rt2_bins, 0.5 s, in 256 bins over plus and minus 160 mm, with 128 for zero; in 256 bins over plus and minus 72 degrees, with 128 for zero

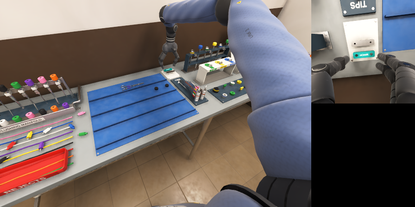R 1022 -352 56, 0 1 -100, -3 100 1, 77, tips 0 -50 177, 15 50 179, -15 49 178. Base. Head -14 44. Camera 138 -25 537, 69 -17 -70, -24 -97 0

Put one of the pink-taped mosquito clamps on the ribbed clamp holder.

0 70 116 161 128 128 132 180 128 137 128 128 120 128 128 120 128 128 128 128 128 128
